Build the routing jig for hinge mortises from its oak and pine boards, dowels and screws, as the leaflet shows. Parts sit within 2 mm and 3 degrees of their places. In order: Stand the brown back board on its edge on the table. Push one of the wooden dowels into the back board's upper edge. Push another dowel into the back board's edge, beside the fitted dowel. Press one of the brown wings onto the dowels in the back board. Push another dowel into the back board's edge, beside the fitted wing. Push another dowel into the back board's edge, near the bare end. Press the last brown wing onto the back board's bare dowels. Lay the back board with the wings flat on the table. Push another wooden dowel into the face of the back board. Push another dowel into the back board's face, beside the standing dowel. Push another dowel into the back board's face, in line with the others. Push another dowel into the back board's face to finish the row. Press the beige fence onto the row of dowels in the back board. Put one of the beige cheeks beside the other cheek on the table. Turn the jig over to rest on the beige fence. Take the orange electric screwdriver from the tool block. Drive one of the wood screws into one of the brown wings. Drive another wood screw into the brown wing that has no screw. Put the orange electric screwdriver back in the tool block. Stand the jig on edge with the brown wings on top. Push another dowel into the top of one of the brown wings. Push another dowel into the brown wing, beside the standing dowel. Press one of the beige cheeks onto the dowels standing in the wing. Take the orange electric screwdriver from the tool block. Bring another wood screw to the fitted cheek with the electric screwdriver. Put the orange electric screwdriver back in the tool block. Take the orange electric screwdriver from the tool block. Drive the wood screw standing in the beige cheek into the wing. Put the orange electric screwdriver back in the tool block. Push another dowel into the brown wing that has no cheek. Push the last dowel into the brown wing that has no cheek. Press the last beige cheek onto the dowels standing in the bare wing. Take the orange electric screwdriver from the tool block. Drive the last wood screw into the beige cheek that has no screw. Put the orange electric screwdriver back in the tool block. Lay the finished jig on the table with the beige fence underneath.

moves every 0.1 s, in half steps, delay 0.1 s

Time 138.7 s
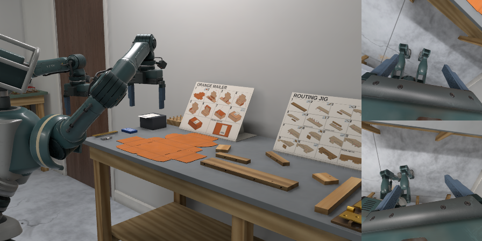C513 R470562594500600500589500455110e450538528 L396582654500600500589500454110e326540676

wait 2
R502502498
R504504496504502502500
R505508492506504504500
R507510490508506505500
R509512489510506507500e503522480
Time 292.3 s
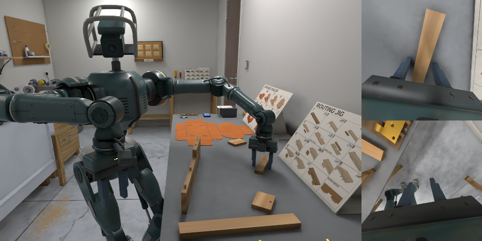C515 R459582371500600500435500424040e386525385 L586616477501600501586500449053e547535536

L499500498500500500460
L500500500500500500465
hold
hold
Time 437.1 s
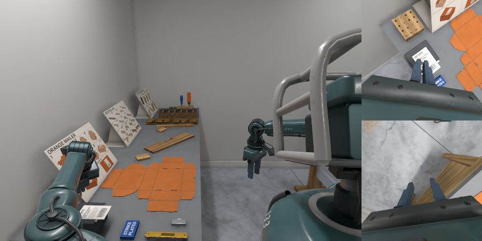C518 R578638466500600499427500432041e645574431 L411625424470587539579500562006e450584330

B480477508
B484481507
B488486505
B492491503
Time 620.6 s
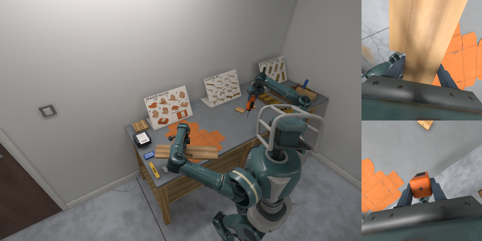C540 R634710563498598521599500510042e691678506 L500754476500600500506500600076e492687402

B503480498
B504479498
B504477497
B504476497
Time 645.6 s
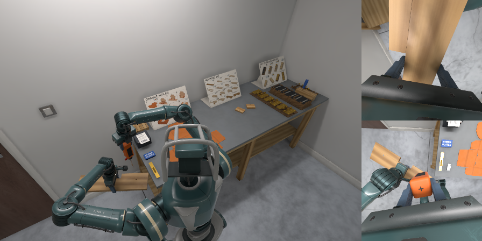C540 R423689431485598515570500572042e500650451 L398757414501600500502500400076e385681343

B502530503
B501529504
B501529504
B501527503
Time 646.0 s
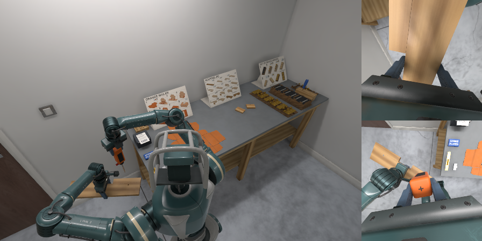C540 R412689421485598515569500572042e489650443 L386757403501600500503500400076e375681333

B501526503
B502525503
B502524503
B501523502
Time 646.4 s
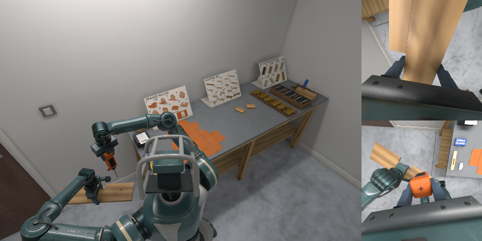C540 R403689413485598515568500573042e480650436 L377757395501600500504500400076e367681325

B501523502
B501522502
B501521503
B501519502
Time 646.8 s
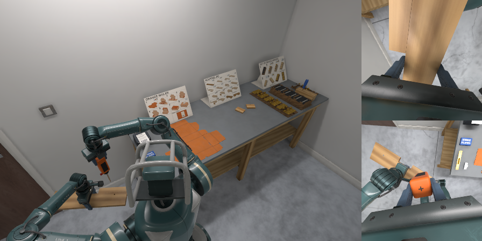C540 R395689406485598514568500573042e472650429 L370757388501600500505500400076e359681318

B501518502
B501517502
B501516502
B501515502
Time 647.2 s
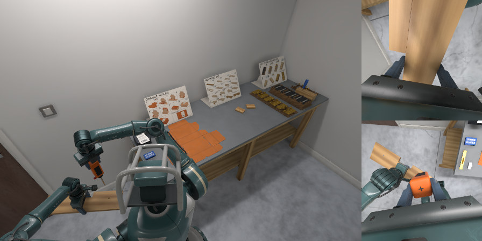C540 R389689401484598514567500574042e465650424 L364757383501600500505500400076e354681312

B501514501
B501512501
B500511501
B500510502
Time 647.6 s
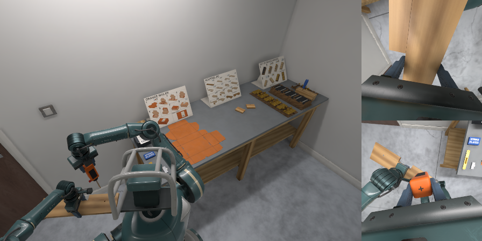C540 R385689398484598514567500574042e460650420 L360757379501600500505500400076e349681308

B500509501
B501508501
B501507501
B501506501
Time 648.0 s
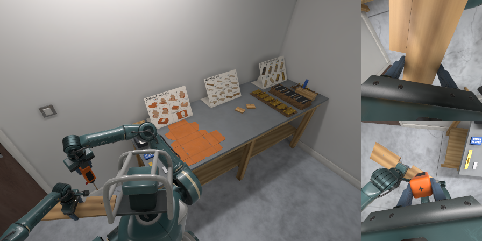C540 R382689395484598514567500574042e457650418 L357757376501600500506500400076e347681305

B500504500
B500503500
hold
B500501500
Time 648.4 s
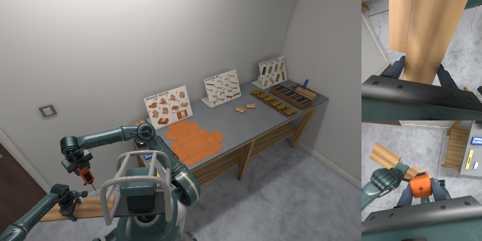C540 R380689393484598514567500574042e455650416 L355757375501600500506500400076e345681303

B504501501
B512502502
B522503503
B531504504
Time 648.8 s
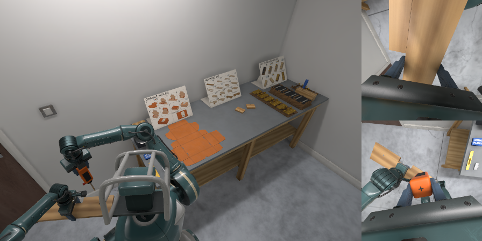C540 R379688394484598514567500575042e453650417 L354756375500600500506500400076e343681304

B540506505
B548507506
B554508506
B559508507
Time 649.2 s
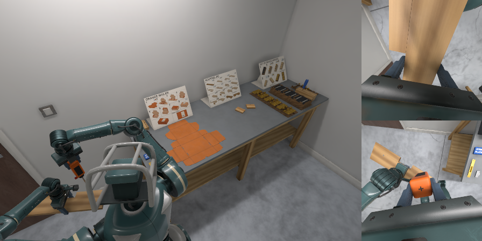C540 R362689404484598514565500576042e440650427 L338757385501600500508500400076e331681312

B564509508
B569510509
B571510509
B570510509
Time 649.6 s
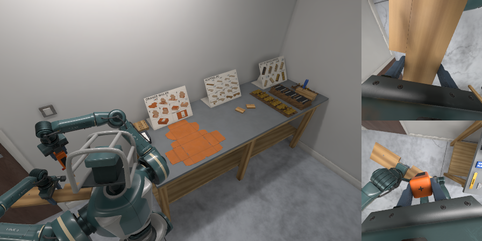C540 R338689419484598514563500577042e416650443 L314757399501600500510500401076e310681325

B569510509
B568510509
B565509508
B561508507
